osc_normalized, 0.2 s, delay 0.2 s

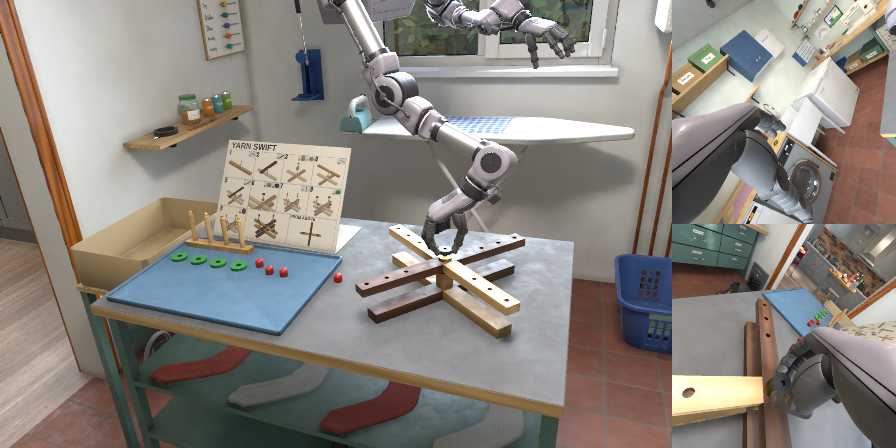R 415 -378 121, 1 0 -100, -87 -49 -1, 23, tips 15 27 124, 22 64 125, 5 65 125, -12 42 56, -28 39 51. L 419 317 436, 42 2 -91, -80 47 -36, 96, tips 15 12 123, 26 -105 124, 5 -106 125, -16 -106 122, -40 -102 103. Base. Camera 886 -1393 691, -56 72 -41, 81 58 -7

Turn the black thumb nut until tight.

[-0.001, -0.002, 0.000, 0.009, -0.003, -0.114, 0.84, 0.000, 0.000, 0.000, 0.000, 0.000, 0.000, 0.000, 0.000, 0.000, 0.000, 0.000, 0.000, 0.000, 0.000, 0.000, 0.000, 0.000, 0.000, 0.000, 0.000, 0.000, -1.00, 0.000, 0.000, 0.000, 0.000, 0.000, 0.000, 0.000, 0.000, 0.000, 0.000, 0.000, 0.000, 0.000, 0.000, 0.000, 0.000, 0.000, 0.000]
